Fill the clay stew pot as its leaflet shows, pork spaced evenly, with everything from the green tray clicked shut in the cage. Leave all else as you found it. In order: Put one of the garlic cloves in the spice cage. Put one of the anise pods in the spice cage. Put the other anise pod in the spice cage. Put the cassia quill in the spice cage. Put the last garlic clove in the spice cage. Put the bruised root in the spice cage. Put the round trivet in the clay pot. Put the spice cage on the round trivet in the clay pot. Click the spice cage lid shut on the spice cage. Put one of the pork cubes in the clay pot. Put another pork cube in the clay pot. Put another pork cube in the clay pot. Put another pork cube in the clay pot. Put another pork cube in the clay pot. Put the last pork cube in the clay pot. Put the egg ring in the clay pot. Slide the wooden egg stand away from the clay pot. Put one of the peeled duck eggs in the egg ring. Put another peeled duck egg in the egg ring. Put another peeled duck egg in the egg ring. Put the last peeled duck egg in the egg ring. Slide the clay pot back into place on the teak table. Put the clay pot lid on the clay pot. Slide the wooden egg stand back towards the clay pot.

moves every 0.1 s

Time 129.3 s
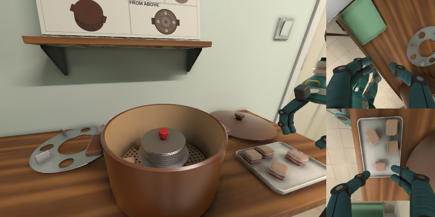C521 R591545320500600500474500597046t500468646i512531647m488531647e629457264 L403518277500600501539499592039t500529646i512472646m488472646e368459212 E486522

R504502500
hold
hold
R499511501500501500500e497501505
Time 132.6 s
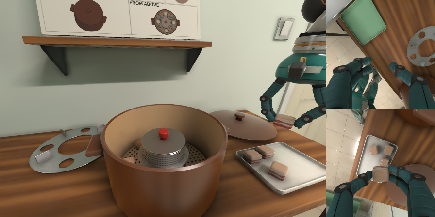C521 R572532322500600500433500574031t500476645i512524646m488524647e625455270 L404518277500600500539500592039t500529646i512472646m488472646e368459212 E486522

R438476504500468500500
R438479502500471500500
R437481502500475500500
R436484502500479500500e456498533
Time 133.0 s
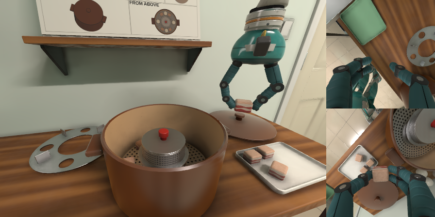C521 R545523323500600500409500541031t500476645i512524646m488524647e611455285 L404518277500600501539500592039t500529646i512472646m488472646e368459212 E486522

R436490504500485500500e451499531
R437498507500490500500e448504529
R443512513e448511525
R451525519500498501500e451517520
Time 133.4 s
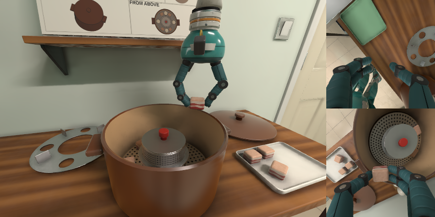C521 R519525328501600499404501529031t500476645i512524646m488524647e589457298 L404518277500600500539500592039t500529646i512472646m488472646e368459212 E486522

R462529521
R473530519
R482528514
R488524511
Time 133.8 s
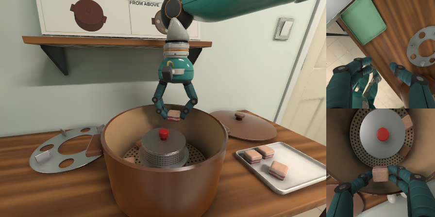C521 R508537335500600499404500528031t500476645i512524646m488524647e574465302 L404518277500600500539500592039t500529646i512472646m488472646e368459212 E486522

R494527506
R498532502
R500535500500500500500
R500534500
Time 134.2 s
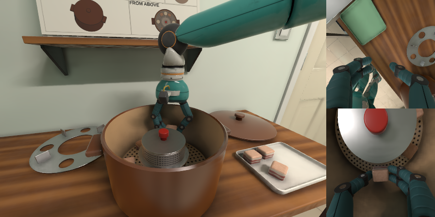C521 R507551337500600499404500528031t500476645i512524646m488524647e570473303 L404518277500600501539500592039t500529646i512472646m488472646e368459212 E486522

R500528500e495512500
R500520500
R500509500
hold
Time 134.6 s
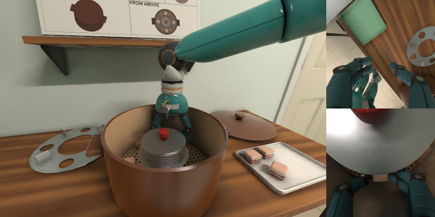C521 R507558336500600500404500528031t500476645i512524646m488524647e569477303 L404518277500600501539499592039t500529646i512472646m488472646e368459212 E486522

R500500500
hold
Rt500504499i500497500m500496499
Rt500501500i500499500m500499500
Rt500499500i500501500m500501500
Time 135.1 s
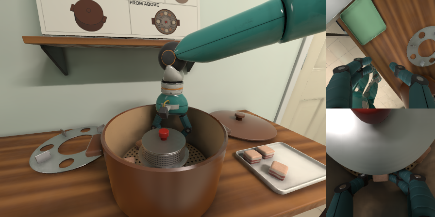C521 R506558336500600500404500528033t500475645i512524647m488524647e569477303 L404518277500600501539500592039t500529646i512472646m488472646e368459212 E486522

Rt500498500i500502500m500502500
Rt500497500i500503500m500503500
Rt500496500i500504500m500504500
Rm500504500
